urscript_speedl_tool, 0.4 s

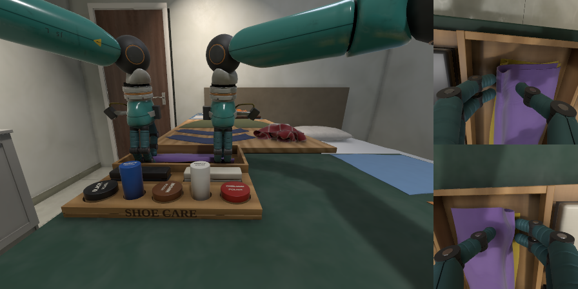R 14 143 408, 0 98 18, -1 18 -98, 26, tips 0 -23 145, 12 20 146, -12 20 146. L -177 142 414, 0 99 17, -1 -17 99, 27, tips 0 23 146, 12 -21 146, -12 -21 146. Base. Head 0 15. Camera 984, 0 26 97, 100 0 0

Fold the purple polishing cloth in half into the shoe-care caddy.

speedl(in_tool([0.000, 0.004, -0.008, 0.00, 0.00, 0.00]), a=5) # right
rq_move(200) # right
set_thumb([0.000, 0.000, 0.000]) # right
set_index([0.000, 0.000, 0.002]) # right
set_middle([0.000, 0.000, 0.000]) # right
speedl(in_tool([0.000, -0.004, -0.008, 0.00, 0.00, 0.00]), a=5) # left
rq_move(202) # left
set_thumb([0.000, 0.000, 0.000]) # left
set_index([0.000, 0.000, 0.000]) # left
set_middle([0.000, 0.000, 0.000]) # left
set_base([0.000, 0.000, 0.000])
set_head([0.00, 0.00])
